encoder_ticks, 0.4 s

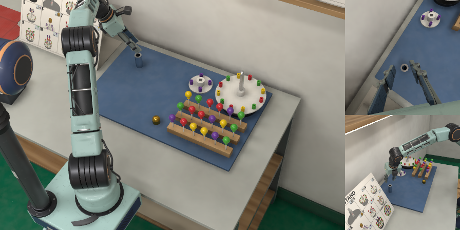R joints -34 49 0 65 -30 64 91, 639 263 135, 32 -32 -89, -70 -71 0, 44. Torso joints 305. Base. Camera -441 -613 1421, 51 35 -78, 50 -87 -6
1658,2601,2047,2784,1712,2782,3087,44,305,0,0,2048

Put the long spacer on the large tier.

1657,2624,2040,2805,1708,2740,3106,44,305,0,0,2048
